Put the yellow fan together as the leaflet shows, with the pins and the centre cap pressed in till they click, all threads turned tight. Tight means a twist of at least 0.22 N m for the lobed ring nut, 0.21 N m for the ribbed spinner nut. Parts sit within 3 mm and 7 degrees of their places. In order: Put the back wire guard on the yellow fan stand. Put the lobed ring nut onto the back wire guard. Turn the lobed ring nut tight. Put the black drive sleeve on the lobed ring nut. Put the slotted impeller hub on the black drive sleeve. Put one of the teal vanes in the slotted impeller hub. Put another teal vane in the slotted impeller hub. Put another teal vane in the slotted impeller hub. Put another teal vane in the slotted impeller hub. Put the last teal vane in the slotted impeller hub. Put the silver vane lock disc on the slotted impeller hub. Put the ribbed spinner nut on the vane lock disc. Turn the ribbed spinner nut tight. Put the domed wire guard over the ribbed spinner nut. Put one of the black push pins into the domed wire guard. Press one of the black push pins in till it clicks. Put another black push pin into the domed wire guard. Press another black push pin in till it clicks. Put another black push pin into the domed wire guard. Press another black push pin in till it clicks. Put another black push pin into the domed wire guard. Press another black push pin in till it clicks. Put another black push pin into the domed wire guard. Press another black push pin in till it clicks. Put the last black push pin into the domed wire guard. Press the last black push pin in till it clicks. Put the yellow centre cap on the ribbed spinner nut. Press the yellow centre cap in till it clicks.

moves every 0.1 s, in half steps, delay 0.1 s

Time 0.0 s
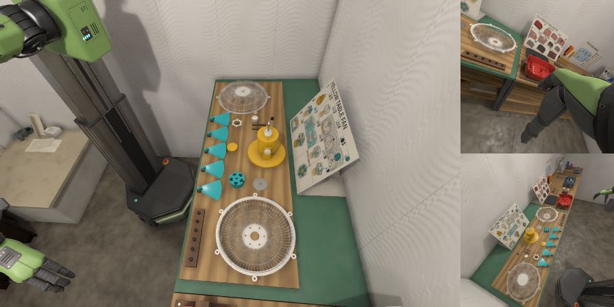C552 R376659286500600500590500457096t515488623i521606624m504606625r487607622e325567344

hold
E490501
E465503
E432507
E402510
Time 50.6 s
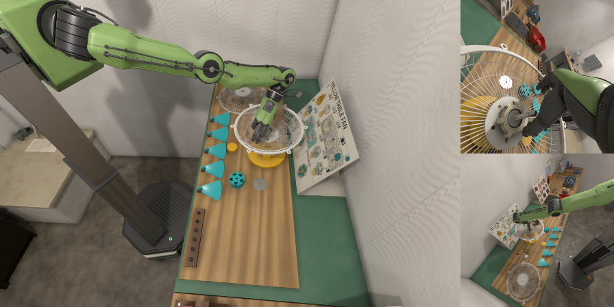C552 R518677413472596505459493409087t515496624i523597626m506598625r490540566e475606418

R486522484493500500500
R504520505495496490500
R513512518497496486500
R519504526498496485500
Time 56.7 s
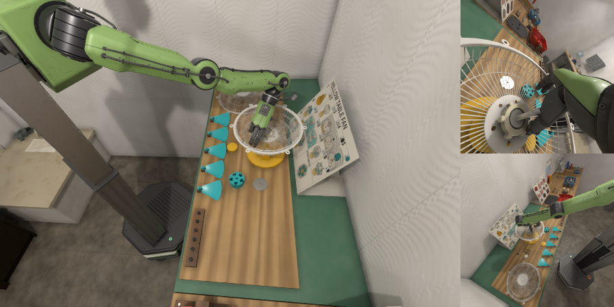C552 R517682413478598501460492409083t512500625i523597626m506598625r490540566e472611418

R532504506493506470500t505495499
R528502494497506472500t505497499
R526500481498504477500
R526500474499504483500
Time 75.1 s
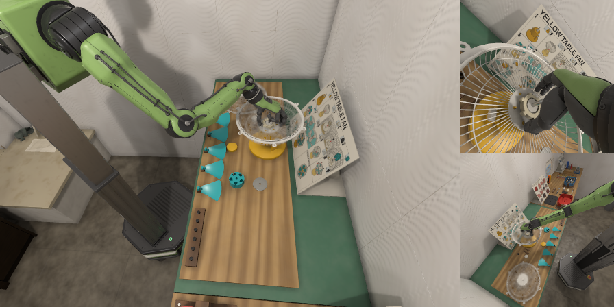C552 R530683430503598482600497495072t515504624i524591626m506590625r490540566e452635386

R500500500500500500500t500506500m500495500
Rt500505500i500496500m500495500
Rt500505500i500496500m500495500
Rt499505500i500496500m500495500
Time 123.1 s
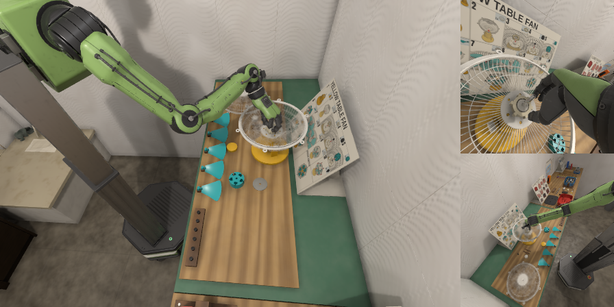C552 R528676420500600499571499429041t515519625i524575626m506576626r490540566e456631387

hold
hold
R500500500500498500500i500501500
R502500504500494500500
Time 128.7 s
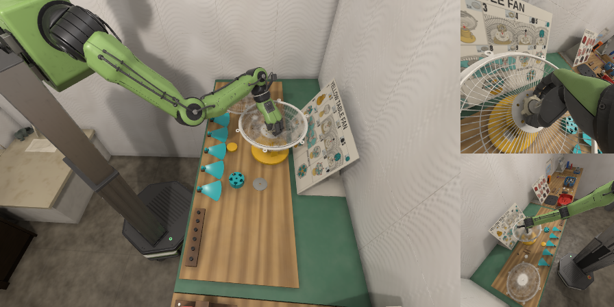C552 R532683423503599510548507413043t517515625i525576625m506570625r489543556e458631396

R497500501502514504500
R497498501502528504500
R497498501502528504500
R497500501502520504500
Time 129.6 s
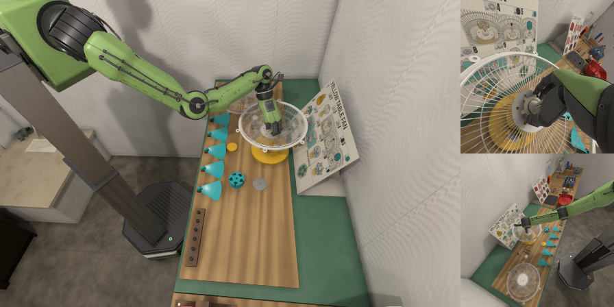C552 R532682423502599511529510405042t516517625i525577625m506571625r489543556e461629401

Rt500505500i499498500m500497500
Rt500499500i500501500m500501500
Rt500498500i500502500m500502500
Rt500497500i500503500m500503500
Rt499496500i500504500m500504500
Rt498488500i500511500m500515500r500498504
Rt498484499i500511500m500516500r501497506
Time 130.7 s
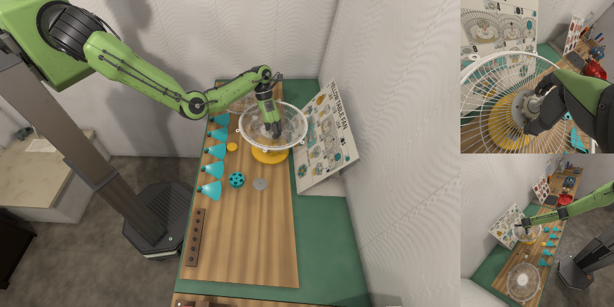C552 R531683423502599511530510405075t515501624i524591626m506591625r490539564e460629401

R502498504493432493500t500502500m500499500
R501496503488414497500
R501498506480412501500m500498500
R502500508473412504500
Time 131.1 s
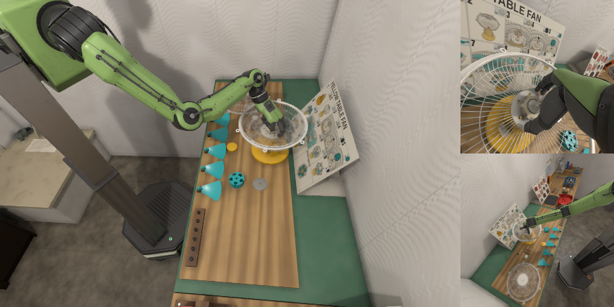C552 R532682423501600504572502431073t515503624i524590626m506591625r490540566e456632392

R502502511471414505500
R501504510473430504500
R498506506479450503500
R498504503490474501500
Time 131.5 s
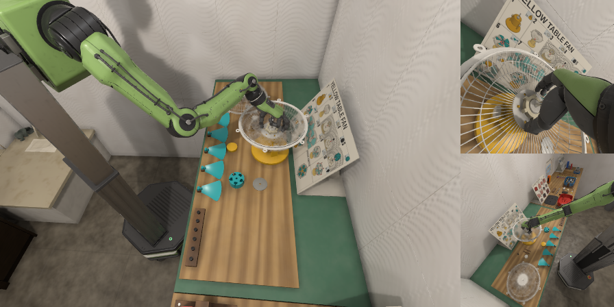C552 R532683424500599486597497476072t515503624i524590626m506591625r490540566e454633385

hold
R500500500500498500500
R500500500
hold
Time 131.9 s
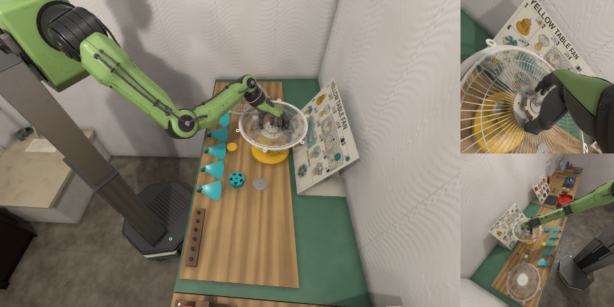C552 R532683424502598481599496488072t515503624i524590626m506590625r490540566e453633384

Rt500506500i500497499m500496500
Rm500495500
Rt500506500i500496500m500495500
Rt500505500i500494500m500495500
Rt500505500i500494500m500495500
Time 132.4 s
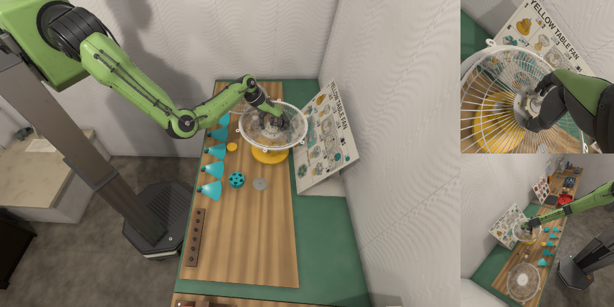C552 R532683424502598481599496488063t515509624i524587625m506586625r490540566e453633384

Rt500505500i500495500m500495500
Rt500499500i500495500m500495500
Ri500495500m500495500
Ri500500501m500495500
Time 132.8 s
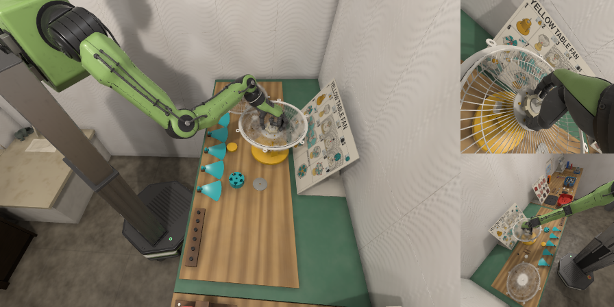C552 R532683424502598481599496488055t515511624i524581625m506580625r490540566e453633384

Ri500501500m500495500
Rm500495500
Rm500495500
Rt500505500i500498500m500499500
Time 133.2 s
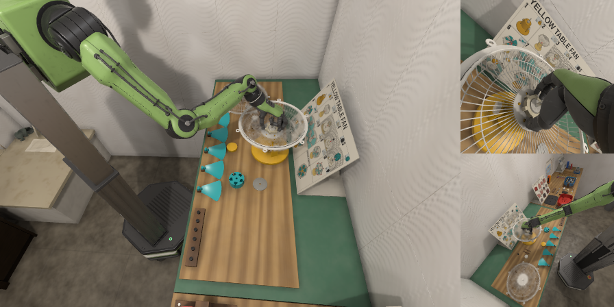C552 R532683424502598481599496488053t515510624i524581625m506575625r490540566e453633384

Rt500513500i500494500m500496499r500500498
Rt501520498i499491499m500492497r500500497
Rt501521497i499490499m500490497
R500500500502506501500t501521497i499489499m500488497r500500497
R500500496513530499500t500520497i499488499m500488497r500500497
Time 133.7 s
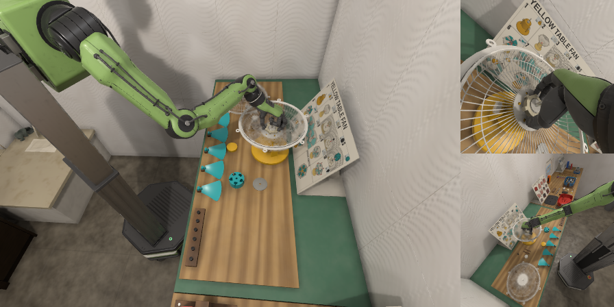C552 R532683424502598481599496488047t516514624i524579625m506574625r490540564e453633384

R500500493524556496500t500519496
R498500492527568496500r500500497
R497500493527570496500
R496500495519558496500r500501497
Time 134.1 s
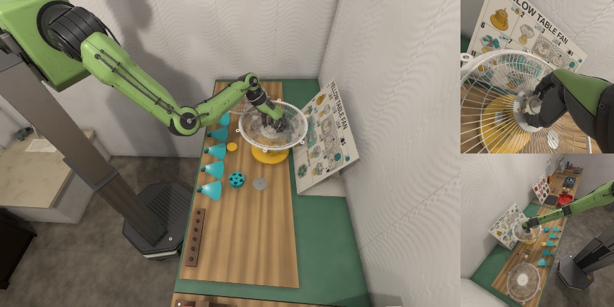C552 R532683424500600495589498455043t516517624i524577626m506572625r490540560e454633387

R496500495513542499500
R497500498504522500500
R497500501502508501500t500520496i498490498m500491498r500501498
hold
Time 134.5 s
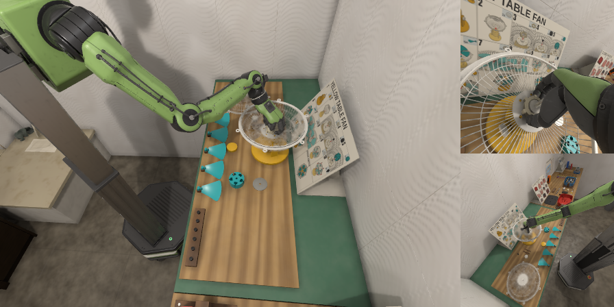C552 R532683423502600505571502429043t517516624i525577626m506571624r490541558e456632390

hold
R496498500504520500500
R497498498508542503500
R497498498507552504500
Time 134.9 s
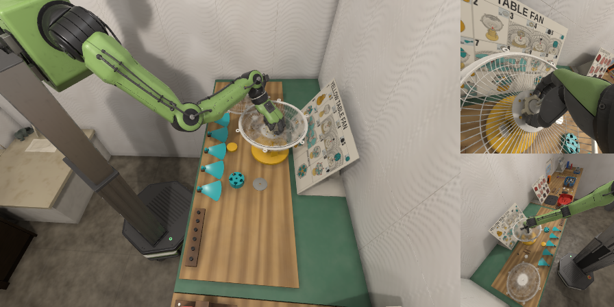C552 R532683423502600507566503425043t518516624i524577625m507571624r490542556e456632391

R496496500507550504500
R497496501504540505500
R497498501504530505500t498522496m499493499r499501500
R497498501501516503500
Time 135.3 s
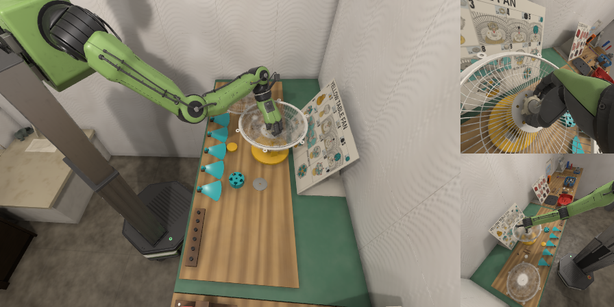C552 R532683423503599510536509407042t518516624i524576625m506570625r490542556e459630399

R497500501
hold
Rt500513497i499492499
Rt499510498
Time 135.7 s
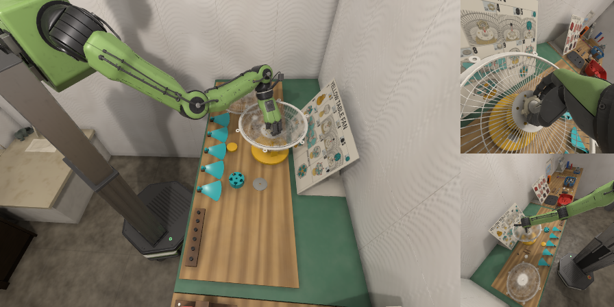C552 R532682423503599511529510405037t517522624i524576625m505571626r489543556e461629401

Rt499503500i499497500m501499499r501499502
Rt498491501i500506500m501510500r501497506
Rt498482501i500513500m501518500r500499507
Rt498479501i500513500m500518500r500500507
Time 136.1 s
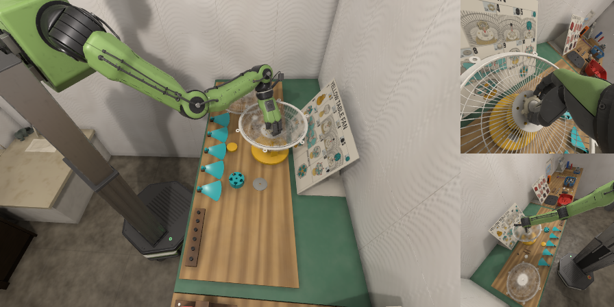C552 R532682423503599511529510405038t517523624i524578626m506573626r490542558e461629402

Rt498479500r500499505
Rr500499503
Rt500499500i500500499
R501500498500494500500t500503500i500499500m500502500
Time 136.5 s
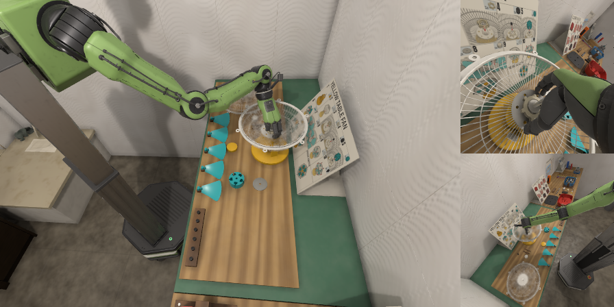C552 R531683423502599511529510405076t515499624i524591626m506590625r490540566e460629401

R502500501498464496500
R504498505494432494500
R501498506488416497500
R501500506481414500500m500499500
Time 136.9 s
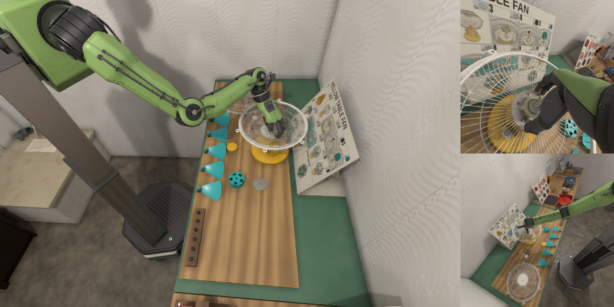C552 R532682423502600508559505419073t515503624i524590626m506592625r490540566e458631395

R502502508476414504500
R502502511471418505500
R501502510473432504500
R498504506480450501500
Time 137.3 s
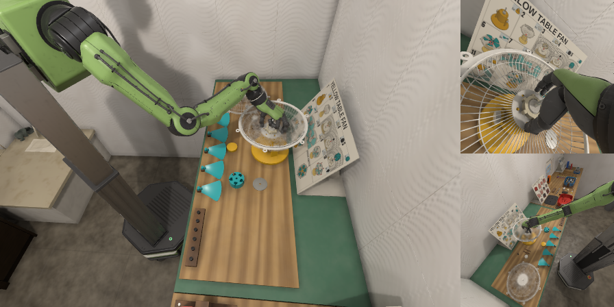C552 R532683424499599489595497468072t515503624i524590626m506591625r490540566e454633386

R499504502490474501500
R499502502497492501500
hold
hold
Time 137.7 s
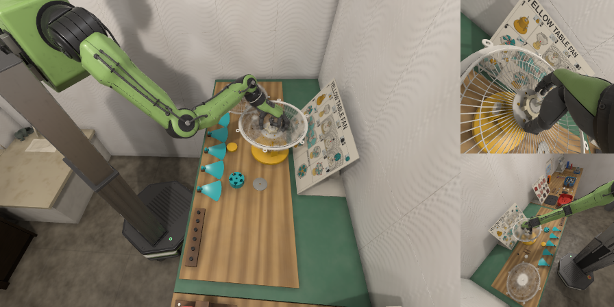C552 R532683424501598482599496485072t515503624i524590626m506591625r490540566e453633384

Rt500505500i500497500m500496500
Ri500496500m500495500
Rt500505500i500496500m500495500
Rt500505500i500496500m500495500
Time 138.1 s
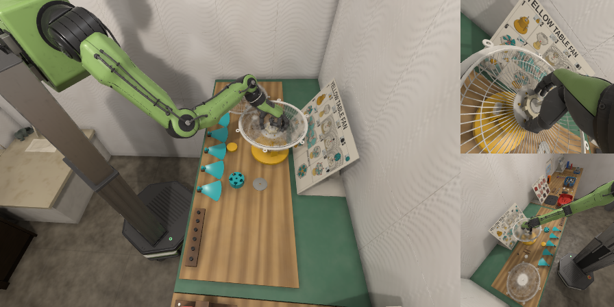C552 R532683424501598483599496485065t515507624i524587626m506587625r490540566e453633384

Rt500505500i500496500m500495500
Rt500505500i500496500m500495500
Rt500499500i500496500m500495500
Rt500499500i500495500m500495500
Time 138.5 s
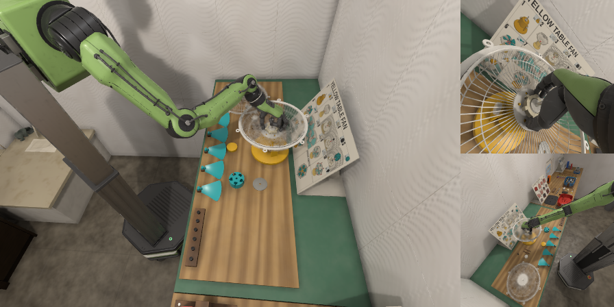C552 R532683424501598483599496485056t515511624i524582626m506581625r490540566e453633384

Ri500495500m500495500
Ri500500499m500495500
Ri500501500m500495500
Rm500495500
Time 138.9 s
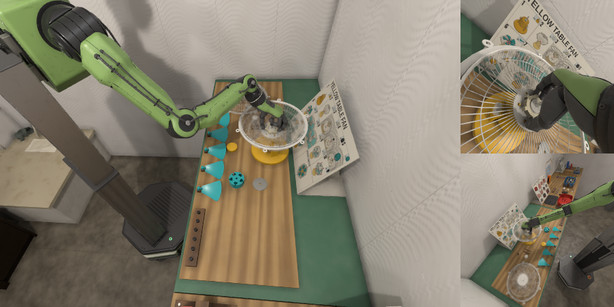C552 R532683424501598483599496485054t515509624i524580625m506575625r490540566e453633384

Rt500501500m500499500
Rt500509500i500495500m500496499r500500499
Rt501517498i499492499m500493497r500500497
Rt501522497i499489498m500490496
R500500500503504499500m500490497r500500497
R502498497513528499500t501521497i499488499m500488497r500500497
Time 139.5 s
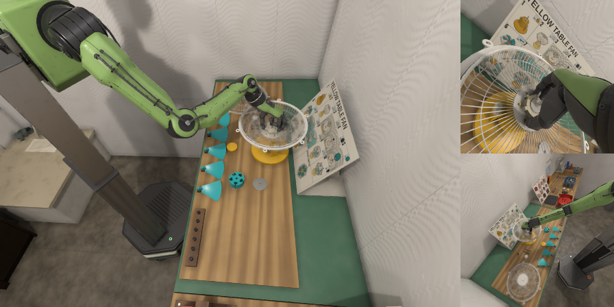C552 R532683424501598483599496485049t515512624i524579625m506573625r490540563e453633384

R500498493523556498500i499489499
R498498492527570496500t500519497i499489499m500488497r500500497
R495498492525570495500
R496498495519556496500m500489497r500501497
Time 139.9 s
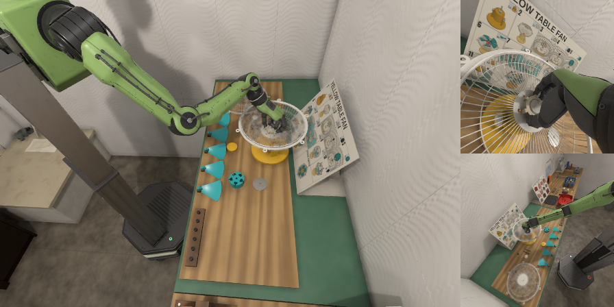C552 R533683424499600497588499452043t516516624i524577625m506572625r490540560e454633387

R495498497511540498500
R496498500506522499500
R497498501502508501500t501521496m500491498r500501498
hold
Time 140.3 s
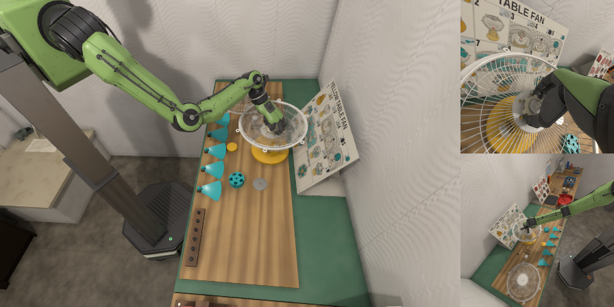C552 R532683423502600506570503428043t516515625i525576625m506571625r490541558e456632390

hold
R496498500503520502500
R494496498508540503500
R496496500507548504500
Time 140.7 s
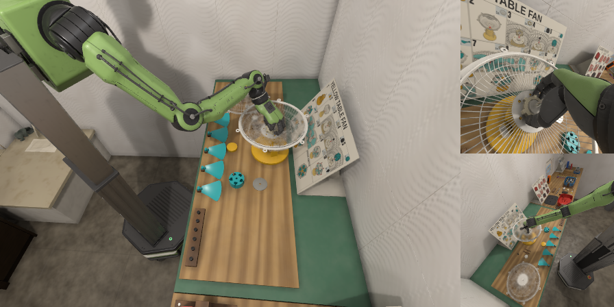C552 R532683423502600507564504423043t518515625i525576625m507570625r490542556e456632392

R493496500506548506500
R494496501504540505500
R496498500502528504500
R496498500501514503500
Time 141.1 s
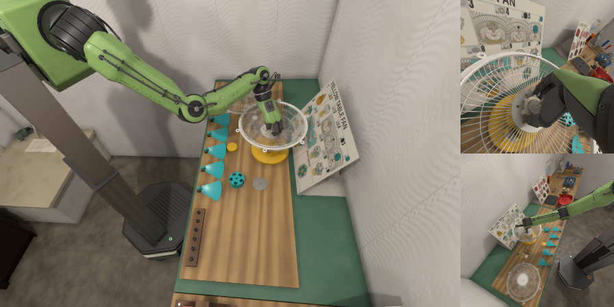C552 R532683423503599511536509407042t517516624i525576626m507571625r490542556e460630399

hold
R496500500
R496500500500500500500
Rt502513498i498492499m499492498r500501500
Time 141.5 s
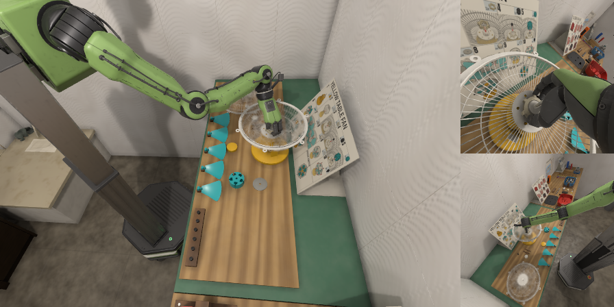C552 R532682423502599511529510405041t515518624i525576626m507571625r490542556e461629401

Rt501504500i499497500m500497500
Rt500498500i500501500m500501500r500499500
Rt500497500i500502500m500502500r500499500
Rt500496500i500503500m500503499
Rt500495500i500504500m500504500
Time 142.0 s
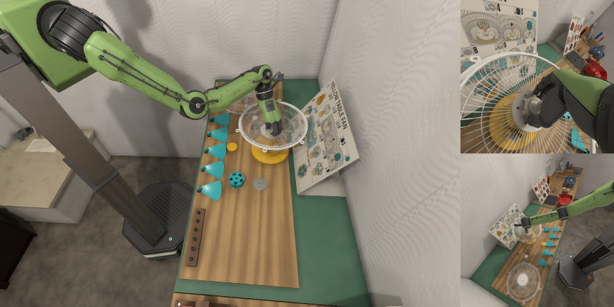C552 R532682423503599511529510405044t515517624i525578626m507573626r490542556e461629401

Rt500487500i499511499m500514499r500499504
R498500499t500483500i499511500m500515500r500498506
Rt500489500r500498506
Rt500498500i499502500m500506500r500499506
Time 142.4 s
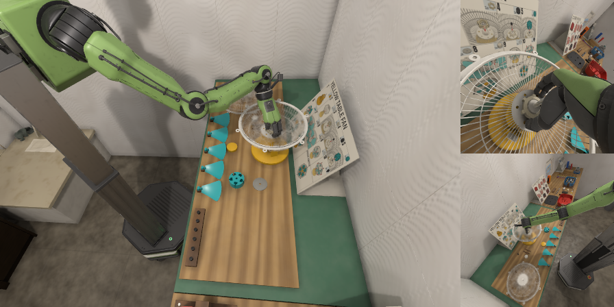C552 R532683423502599511529510405061t515508624i525586626m507582626r490541558e460629401

R500500500500494500500
R502498501498462496500r500501503
R502498504492428495500
R501498503485410498500
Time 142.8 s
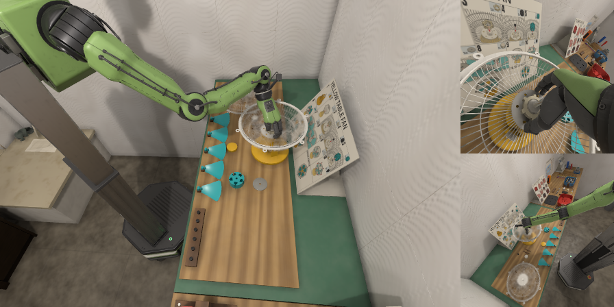C552 R532682423502599510540508409073t515502624i524590626m507591625r490540565e459630398

R501498506478406500500
R502500508473408504500
R502502511468412506500
R500504512471426505500
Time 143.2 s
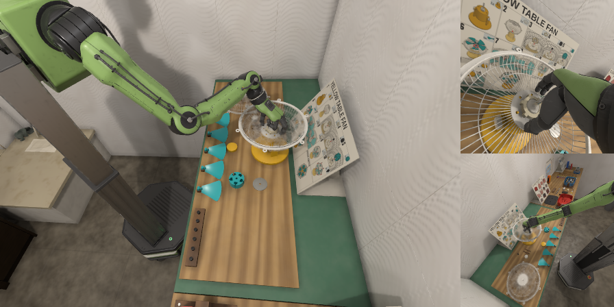C552 R532682423499600495588498453073t515503624i524590626m507591625r490541566e454633387

R498506506477446502500
R498504503488472500500
hold
hold
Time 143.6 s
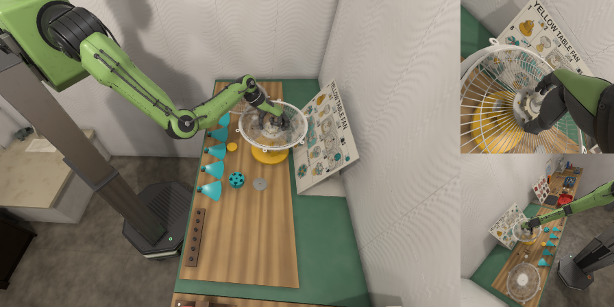C552 R532683424503598479600496493073t515503624i524590626m507591625r490541566e453633383

R500500500500500500500
R500500500t500505500i500497500m500496500
Rt500506500i500496500m500495500
Ri500496500m500495500
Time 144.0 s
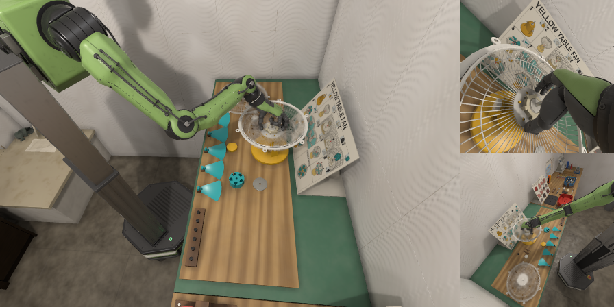C552 R532683424503598479600495494071t515504624i524589626m507590625r490541566e452633383

Rt500505500i500496500m500495500
Rt500505500i500496500m500495500
Rt500505500i500495500m500495500
Rt500499500i500495500m500495500
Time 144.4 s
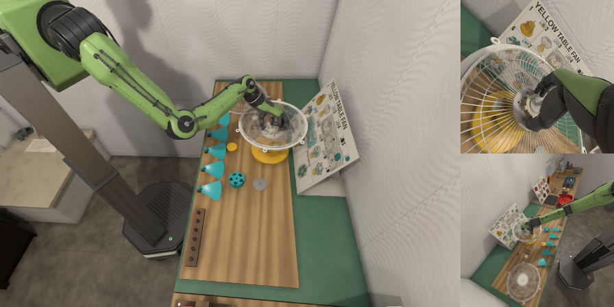C552 R532683424503598479600495494059t515510624i524584626m507584625r490541566e453633383

Rt500499500i500495500m500495500
Ri500500499m500495500
Rm500495500
Ri500501500m500495500
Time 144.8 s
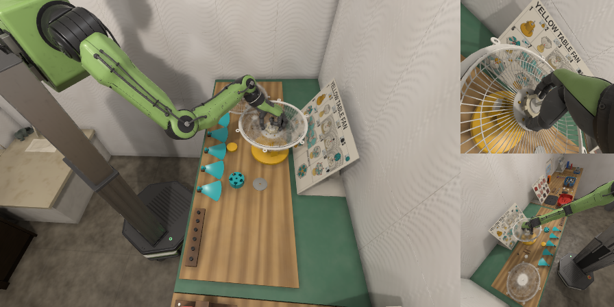C552 R532683424503598479600495493055t515510624i524581626m507578625r490541566e453633383

Rm500495500
Rt500502500i500499500m500499499
Rt500510500i500495500m500496499r500500499
Rt501517498i499492499m499493497r500500497
Rt501522497i499490499m499490497
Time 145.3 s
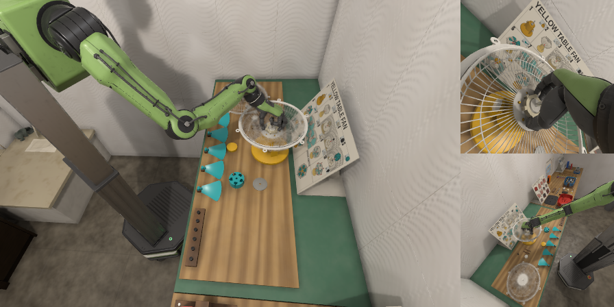C552 R532683424503598479600495493052t515511624i524581625m507574625r490541565e453633383

R500500500502504501500t501520497r500500497
R501500498512528500500t500521497i499488499m500489497r500500497
R503500495523554498500
R501502491528566497500t500519497i499488499m500488498r500500497
